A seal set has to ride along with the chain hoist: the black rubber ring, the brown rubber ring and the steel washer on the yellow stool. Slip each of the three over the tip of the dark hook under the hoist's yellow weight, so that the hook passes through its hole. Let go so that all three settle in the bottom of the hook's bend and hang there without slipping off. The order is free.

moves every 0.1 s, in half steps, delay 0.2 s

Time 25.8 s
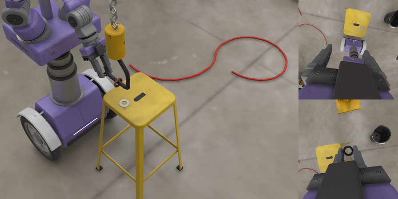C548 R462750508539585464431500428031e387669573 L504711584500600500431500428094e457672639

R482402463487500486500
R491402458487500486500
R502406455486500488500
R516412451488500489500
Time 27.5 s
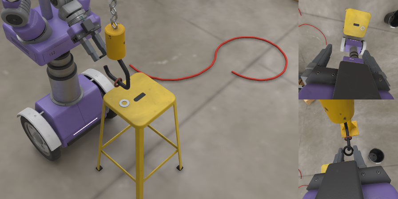C548 R466716486554567448431499427031e382669568 L504711584500600500431500428094e457672639

R509524491
R508522493
R507520492497502496500
R506518494495502493500
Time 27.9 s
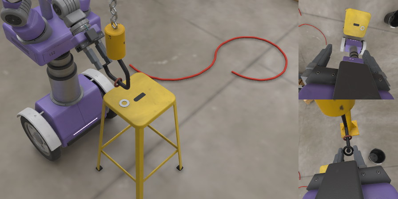C548 R468721484554567448431499427032e384670566 L504711584500600500431500428094e457672639

R505514496491500491496
R505512496487498486508
R507512495485500482500
R506512494485500482500
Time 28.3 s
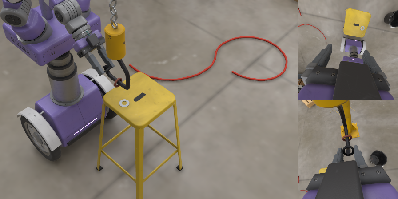C548 R470725483559559444431500427035e384670566 L504711584500600500431500428094e457672639

R506512494484500484500
R506510494484500484500
R507506495484500484500
R508502493486500483500
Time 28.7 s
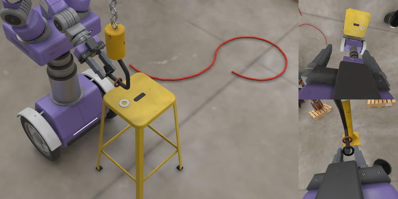C548 R471728481565543438431500428035e384671565 L504711584500600500431500428094e457672639

R509502491486500483500e503510481
R509502491485500485500
R510502490490500490500
R513500489492500493500
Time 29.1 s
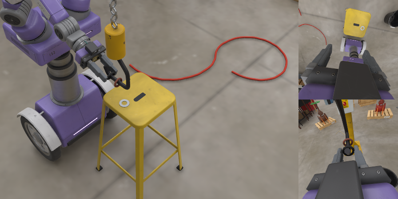C548 R473728479569528433431500428036e385672562 L504711584500600500431500428094e457672639

R514500487
R513502489
R507500492
hold
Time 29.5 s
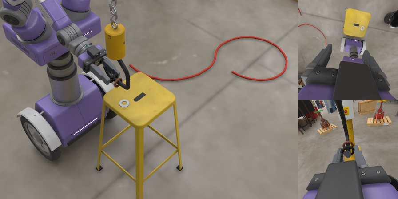C548 R476728477570523433431500428036e389675560 L504711584500600500431500428094e457672639

hold
R500500500500500500520
hold
hold
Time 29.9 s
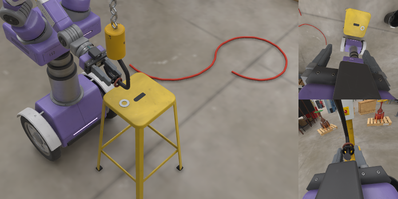C548 R476728476570523433431500428036e389675560 L504711584500600500431500428094e457672639

hold
hold
hold
hold
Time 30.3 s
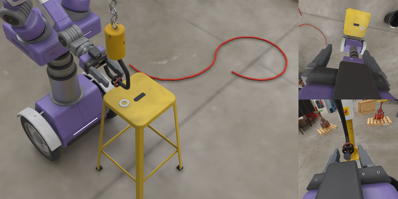C548 R476728476570523433431500428056e389675560 L504711584500600500431500428094e457672639

R490500510
R476500523
R460500539502500501500
R447502551505500503500
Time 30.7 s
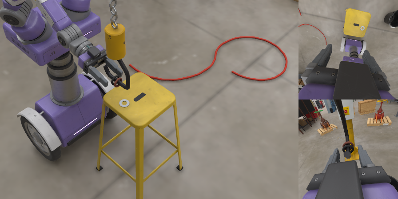C548 R472728480570524433431500428056e387673561 L504711584500600500431500428094e457672639

R436512561510500510500
R434526566517500519512
R451548571520500522500
R475570571521500523500
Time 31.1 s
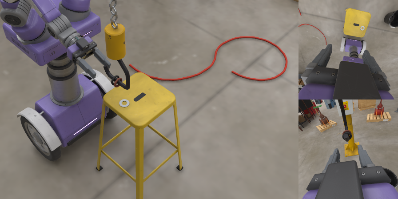C548 R460731492568534435431500428056e373667568 L504711584500600500431500428094e458672639

R498586561521500523500
R516594554522500522500
R519594552522500522500
R519592552521500523500
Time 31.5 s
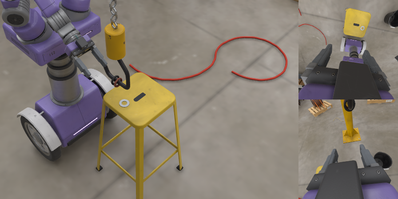C548 R459751507559557443431500428068e378666572 L504711584500600500431500428094e457672639

R522592551521500523500
R522592551521500521500
R521592553521500521500
R519590552521500523500
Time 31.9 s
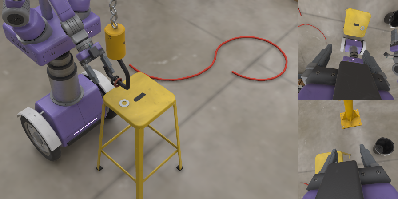C548 R464772519548574454431500428068e395671576 L504711584500600500431500428094e457672639

R519590552521500523500
R520590550521500521500
R518590549521500521500
R517590551522500522500
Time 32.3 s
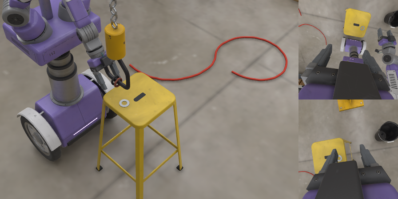C548 R469792530534588467430500428068e412680580 L504711584500600500431500428094e457672639

R518590549521500521500
R517592548520500522500
R515592547520500522500
R516590545521500521500
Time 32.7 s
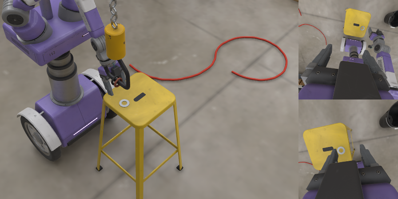C548 R473813541518597481430499428068e426695583 L504711584500600500431500428094e457672639

R517586544522500519500
R514582540520500518500
R509564533515500515500
R506544522510500510500
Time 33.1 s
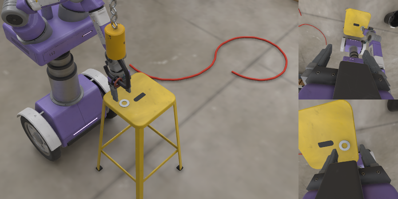C548 R476830550505600495430500428068e436713583 L504711584500600500431500428094e457672639

R504522509
R501508503502500501500
hold
hold
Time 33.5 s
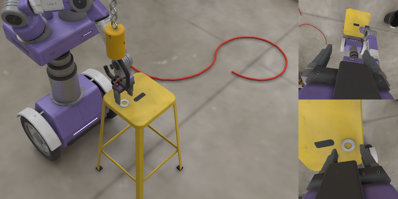C548 R476836553500600500430500429068e439720582 L504711584500600500431500428094e457672639

R500510500
R500522500
R500530500
R500530500
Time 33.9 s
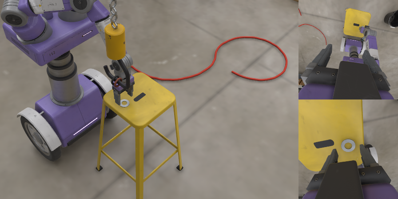C548 R476838553500600500430500429068e439721582 L504711584500600500431500428094e457672639

R500524500
R502516501
R500512500
R498508499
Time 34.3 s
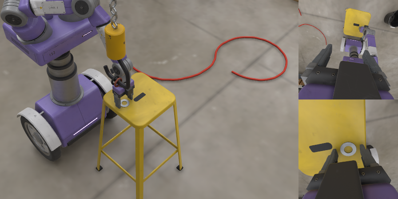C548 R477844553500600500430500429068e440726581 L504711584500600500431500428094e457672639

hold
hold
R500502500500500500476
hold
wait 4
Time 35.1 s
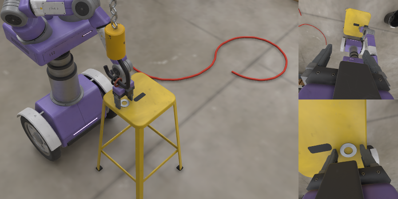C548 R476844553500600500430500429058e440726581 L504711584500600500431500428094e457672639

hold
hold
R500494500500500500493
R500478500500500500504
R501460498
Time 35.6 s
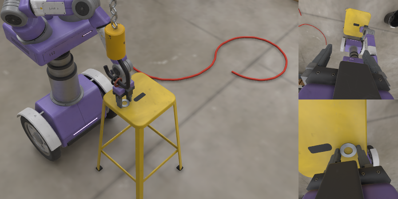C548 R476844553500600500430500429050e440726581 L504711584500600500431500428094e457672639

R500452500
R500460500e493470512
R500480500e499488511
hold
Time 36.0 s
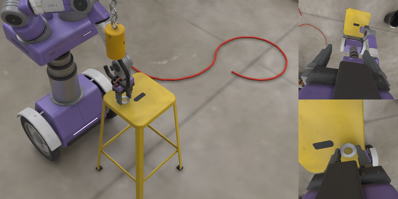C548 R477835553500600500430500429050e439719583 L504711584500600500431500428094e457672639

hold
hold
hold
R497480494499500497500
R493458484496500495500
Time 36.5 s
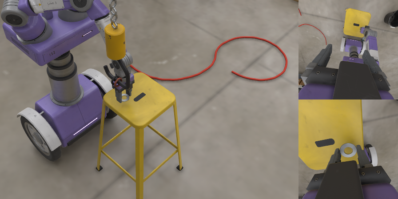C548 R476835553500600500430500429050e439719583 L504711584500600500431500428094e457672639

R490436476492500493500
R487422470491498491500
R484412463491498491500
R480410457490500490500
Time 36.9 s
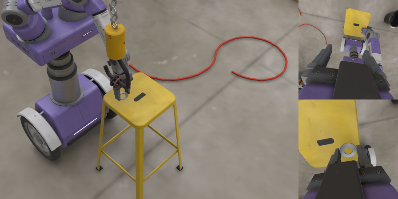C548 R474822548506600495431500428050e434706583 L504711584500600500431500428094e457672639

R479408459490500490500
R479410456489500491500
R479410456490500490500
R479410456490500490500e450448507
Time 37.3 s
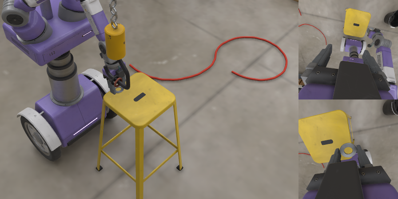C548 R470804540513598488431500428050e423691583 L504711584500600500431500428094e457672639

R480410457490500490500
R480412457490500490500
R480410454490500490500
R480410454490500490500
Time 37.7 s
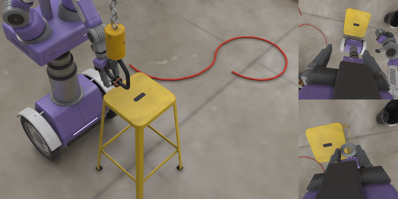C548 R466783530521596480431500428050e411679583 L504711584500600500431500428094e457672639

R480410457490500490500
R480410457490502490500
R480410457490502490500
R481412455490500490500e456478505
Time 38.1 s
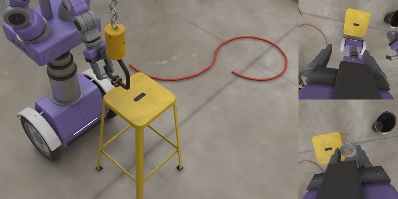C548 R461763520529592473431501428050e398671584 L504711584500600500431500428094e457672639

R481412455490500490500
R486410456490500490500
R490410453490500490500
R496410450490500490500
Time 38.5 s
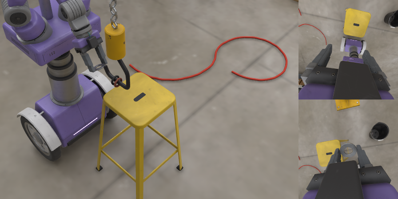C548 R456743510536587466431501428050e388667584 L504711584500600500431500428094e457672639

R506412448490500490500
R515416449488500489500
R524422449490500490500
R529428452490500490500
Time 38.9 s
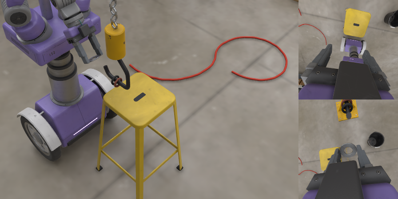C548 R457721498544580458431500428050e385666580 L504711584500600500431500428094e457672639

R529446461490500492500
R524466472494500494500
R514484487
R505494496
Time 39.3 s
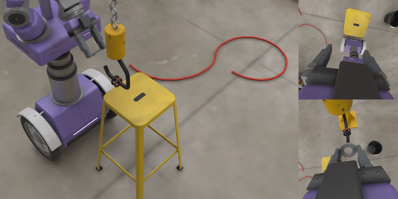C548 R462709490547575454431500428050e389669576 L504711584500600500431500428094e457672639

hold
hold
R505514496
R512526491
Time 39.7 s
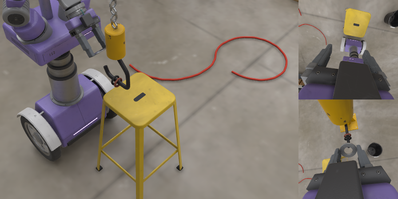C548 R463708489548574454431500428050e390669575 L504711584500600500431500428094e457672639

R515534485
R515536485
R513534489
R510528490
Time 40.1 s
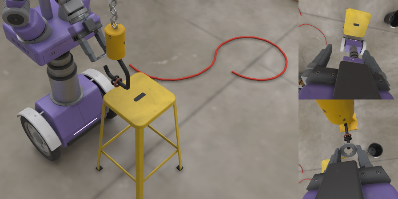C548 R466714486548575454431500428050e393671573 L504711584500600500431500428094e457672639

R509524491
R508520493
R506518494497500496500
R506518494496500495500
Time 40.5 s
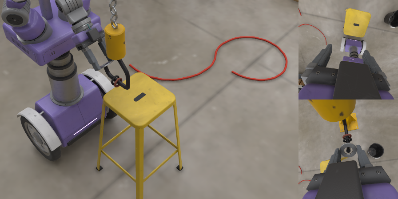C548 R468721484548574454431500428050e395673571 L504711584500600500431500428094e457672639

R506516494491500491500
R505514496487500486500
R505510496484500484500
R505510496484500484500
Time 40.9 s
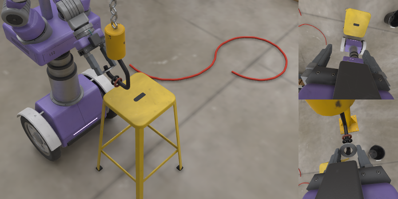C548 R470724483552569450431500428050e393672571 L504711584500600500431500428094e457672639

R505512496486500483500
R505512496486500483500
R506508494485500485500
R508504493485500485500
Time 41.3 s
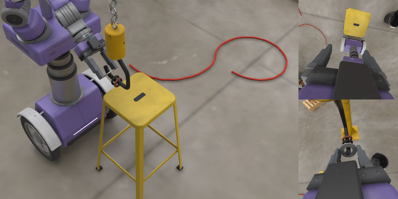C548 R471727482560556443431500428050e387671568 L504711584500600500431500428094e457672639

R509502491485500485500
R509500491485500485500
R509498491489500487500
R508498493491498491500e487512470
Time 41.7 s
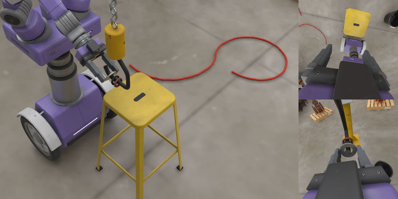C548 R473728480566540436430500428050e382672560 L504711584500600500431500428094e457672639

R505500496494498494500
hold
hold
hold
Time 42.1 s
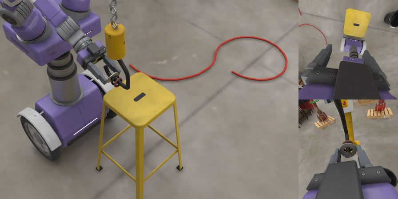C548 R474728478568534435431500428050e380674556 L504711584500600500431500428094e457672639

R500502500500500500518
hold
hold
hold
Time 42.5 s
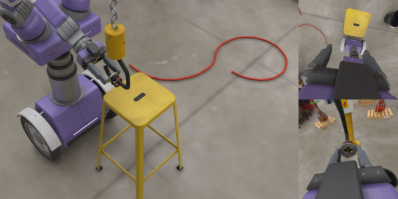C548 R474728478568534435431500428050e380674556 L504711584500600500431500428094e457672639

hold
hold
R494498506
R483496518
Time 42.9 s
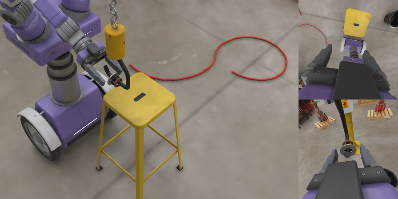C548 R474728479568534435431500428068e380674556 L504711584500600500431500428094e457672639

R466494532
R449492547
R440490554
R440490554
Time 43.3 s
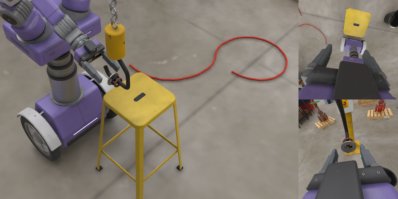C548 R468727484568534435431500428068e372670560 L504711584500600500431500428094e457672639

R452494544
R468496528
R484498516
hold
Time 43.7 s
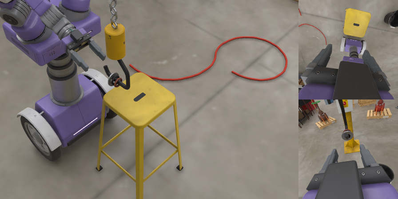C548 R456725495568534435431500428068e360667566 L504711584500600500431500428094e458672639

hold
hold
hold
hold
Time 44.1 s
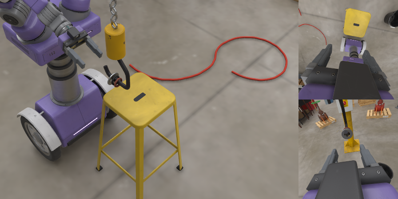C548 R456725496568534435431500428068e359667566 L504711584500600500431500428094e457672639

hold
hold
hold
hold
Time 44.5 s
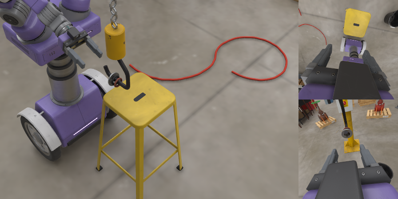C548 R456725496568534435431500428068e359667566 L504711584500600500431500428094e457672639

hold
hold
hold
hold
